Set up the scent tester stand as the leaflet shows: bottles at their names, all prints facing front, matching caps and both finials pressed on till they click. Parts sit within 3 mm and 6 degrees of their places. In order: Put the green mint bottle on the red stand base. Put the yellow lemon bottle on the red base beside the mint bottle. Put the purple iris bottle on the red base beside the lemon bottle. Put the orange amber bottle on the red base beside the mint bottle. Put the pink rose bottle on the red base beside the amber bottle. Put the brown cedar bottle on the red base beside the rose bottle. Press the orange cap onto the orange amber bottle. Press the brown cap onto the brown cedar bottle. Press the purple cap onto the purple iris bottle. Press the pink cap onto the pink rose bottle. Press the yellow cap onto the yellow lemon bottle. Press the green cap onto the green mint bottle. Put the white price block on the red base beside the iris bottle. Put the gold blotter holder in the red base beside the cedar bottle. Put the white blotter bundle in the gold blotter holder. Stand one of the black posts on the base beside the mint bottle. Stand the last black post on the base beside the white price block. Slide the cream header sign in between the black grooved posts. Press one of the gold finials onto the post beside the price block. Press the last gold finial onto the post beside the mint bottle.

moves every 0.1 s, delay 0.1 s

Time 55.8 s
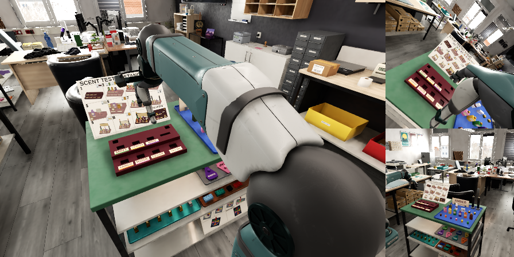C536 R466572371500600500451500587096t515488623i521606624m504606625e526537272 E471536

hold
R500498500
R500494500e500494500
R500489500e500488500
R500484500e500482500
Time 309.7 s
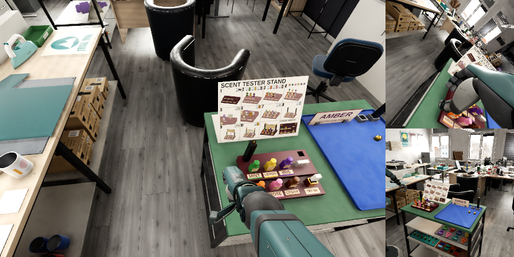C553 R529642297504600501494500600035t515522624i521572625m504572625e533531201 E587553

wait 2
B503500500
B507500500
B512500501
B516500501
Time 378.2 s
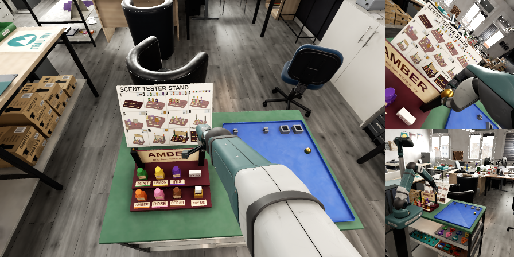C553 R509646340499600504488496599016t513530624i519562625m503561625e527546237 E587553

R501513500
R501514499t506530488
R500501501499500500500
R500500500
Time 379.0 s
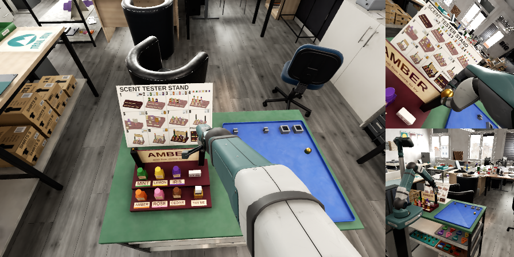C553 R510646340499600504488496599016t513530624i519562625m504561625e527546237 E587553

R500501499t503520493i501486495m501494497
Rt501505499i500497499m500499499
R500500499t500498500i500502500m500502500
R500497500t500497500i499504500m500504500
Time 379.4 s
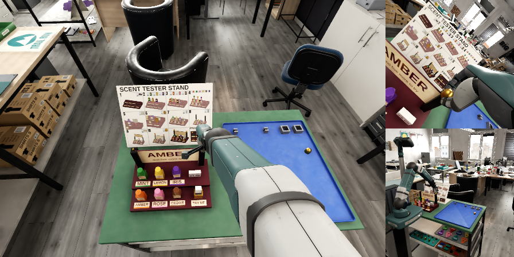C553 R510646339499600504488496599018t513529624i519563625m504562625e527545236 E587553

R500486500t500494500i499506500m500507500
R504474501500501500500t501490500i500511500m500512500
R521475503500504500500t502493500i502507500m500508501
R540486507499507500500t501497500
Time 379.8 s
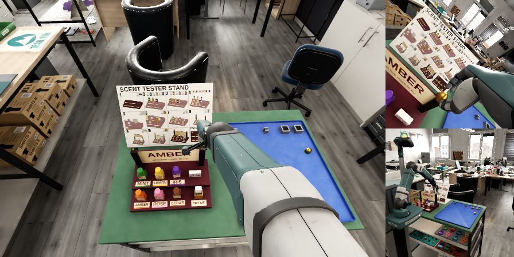C553 R513638340499600503490496599038t514520624i519573625m504573625e528543233 E587553

R551500510499509500500t501500500
R555510510499510500500
R555516509500510500500
R555520509500509499500
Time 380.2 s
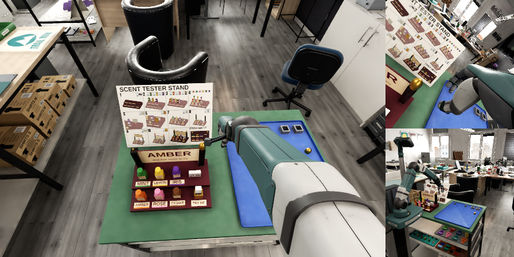C553 R534640344499600502504498600039t515520624i521573625m504573626e535545237 E587553

R554523508500509499500
R554523508500509500500
R554522508500509500500
R555522508500509500500
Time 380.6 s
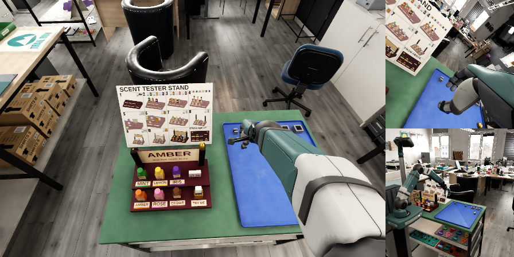C553 R553649347500600502516498599039t515520624i521573625m504573626e540549242 E587553

R554522509500508500500
R554522509500508499500
R554522508500508499500
R554523508500508500500
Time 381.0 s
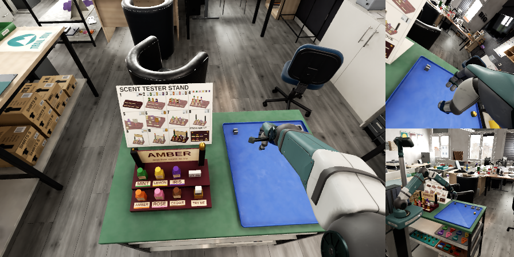C553 R574658351500600501527499596039t515520624i521573625m504573626e549558249 E587553

R554523508500508500500
R554522508500507500500
R553522508500507499500
R553522508500507500500
